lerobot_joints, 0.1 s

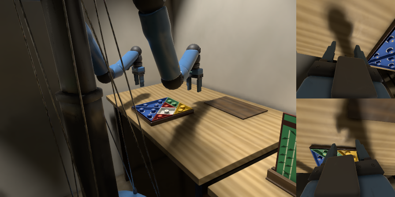R joints -4 19 93 0 -112 20, 540 -182 109, 0 0 -100, -26 -96 0, 60. L joints 0 19 93 0 -112 -26, 541 219 109, 0 0 -100, -43 -90 0, 60. Torso joints 716. Base. Camera -586 -640 485, 77 55 -33, 55 -83 -9
{"right_j1.pos": -4.2, "right_j2.pos": 18.9, "right_j3.pos": 92.9, "right_j4.pos": 0.1, "right_j5.pos": -111.7, "right_j6.pos": 19.5, "right_grip.pos": 64, "left_j1.pos": 0.4, "left_j2.pos": 18.8, "left_j3.pos": 92.9, "left_j4.pos": 0.0, "left_j5.pos": -111.6, "left_j6.pos": -25.6, "left_grip.pos": 64, "t1.pos": 716.0, "forward.pos": 0.0, "left.pos": 0.0, "turn_left.pos": 0.0}

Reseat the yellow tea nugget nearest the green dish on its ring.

{"right_j1.pos": -4.4, "right_j2.pos": 18.0, "right_j3.pos": 93.7, "right_j4.pos": 0.1, "right_j5.pos": -111.7, "right_j6.pos": 21.0, "right_grip.pos": 64, "left_j1.pos": 0.4, "left_j2.pos": 18.8, "left_j3.pos": 93.0, "left_j4.pos": 0.0, "left_j5.pos": -111.6, "left_j6.pos": -25.6, "left_grip.pos": 64, "t1.pos": 715.9, "forward.pos": 0.1, "left.pos": 0.0, "turn_left.pos": 0.0}
